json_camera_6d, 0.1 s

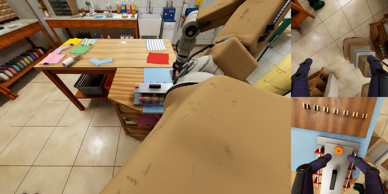R 192 -102 629, -1 64 77, 10 77 -64, 36, tips 0 -27 146, 0 26 147. L -443 305 39, 0 64 77, 50 -66 55, 126, tips 0 75 146, 0 -74 147. Base. Head -60 50. Camera 565, 0 -64 -77
{"right": {"position": [0.192, -0.102, 0.629], "rotation": [0.995, -0.075, 0.070, 0.102, 0.765, -0.636], "gripper": 0.036, "thumb": [0.000, -0.027, 0.146], "index": [0.000, 0.026, 0.147]}, "left": {"position": [-0.443, 0.305, 0.039], "rotation": [-0.866, -0.384, 0.322, 0.501, -0.665, 0.554], "gripper": 0.126, "thumb": [0.000, 0.075, 0.146], "index": [0.000, -0.074, 0.147]}, "base": [0.000, 0.000, 0.000], "head": [-1.045, 0.874]}

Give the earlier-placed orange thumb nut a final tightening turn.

{"right": {"position": [0.191, -0.102, 0.629], "rotation": [0.995, -0.074, 0.064, 0.098, 0.765, -0.637], "gripper": 0.036, "thumb": [0.000, -0.027, 0.146], "index": [0.000, 0.026, 0.147]}, "left": {"position": [-0.442, 0.305, 0.039], "rotation": [-0.866, -0.385, 0.321, 0.501, -0.665, 0.554], "gripper": 0.126, "thumb": [0.000, 0.075, 0.146], "index": [0.000, -0.074, 0.147]}, "base": [0.000, 0.000, 0.000], "head": [-1.044, 0.874]}
